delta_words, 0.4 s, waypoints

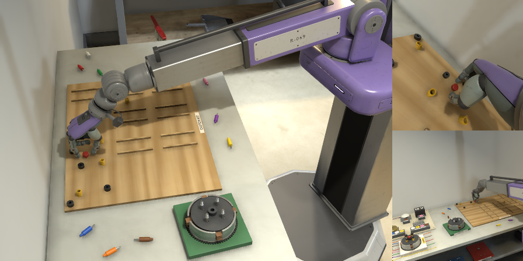R -316 959 975, 0 100 0, -95 0 -32, 12, tips 15 26 121, 15 70 122, 7 36 87, -8 31 78, -18 32 71. Base. Camera 1847, 0 67 74, 100 0 0

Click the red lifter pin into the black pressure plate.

R right 0 close 4t500504500i500500501m500500500r500500500l500500499 B500500500
